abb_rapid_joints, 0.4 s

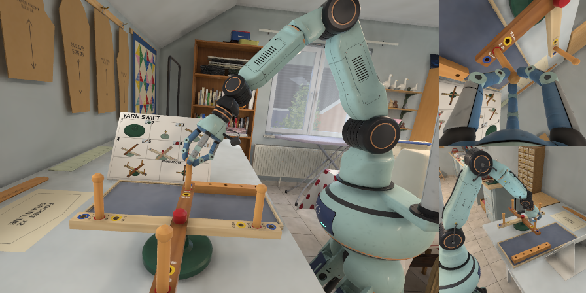R joints -7 18 114 45 16 -66, 541 126 1026, 46 28 -84, 71 45 54, 18, tips 0 -14 146, 14 9 146, -18 10 146. Torso joints 295. Base. Camera 422 728 1212, 6 -97 -22, -99 -8 8
MoveAbsJ [-7.5,17.5,113.9,45.2,16.4,-65.8], vmax, fine, tool0;
g_MoveTo 18.2;
Set_thumb [0.0,-13.7,145.9];
Set_index [14.5,8.7,146.2];
Set_middle [-17.8,10.4,146.2];
Set_torso [294.6];
Set_base [0.0,0.0,0.0];

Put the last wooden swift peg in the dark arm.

g_MoveTo 58.8;
Set_thumb [0.0,-40.5,146.7];
Set_index [36.2,21.3,146.1];
Set_middle [-40.4,23.2,146.2];
Set_base [-0.1,0.0,0.0];
